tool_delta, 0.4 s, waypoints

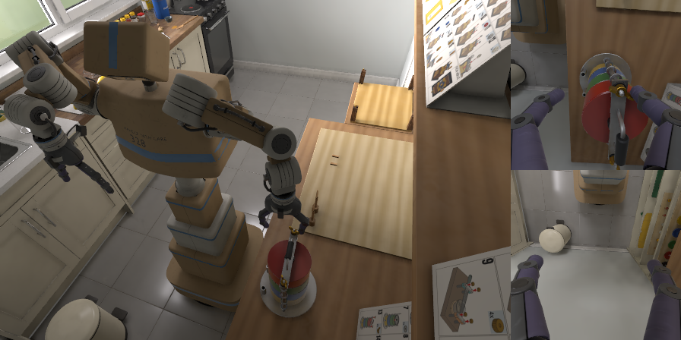R -495 565 493, 0 100 0, 95 0 -32, 126, tips 0 -74 146, 0 74 147. L 28 714 424, 0 100 1, 97 0 -24, 82, tips 0 51 146, 0 -48 147. Base. Camera 957, -5 74 67, 100 7 0

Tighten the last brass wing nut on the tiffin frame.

R501500499500500500500 L502499499500500501492t500494500i500504500 B500500500
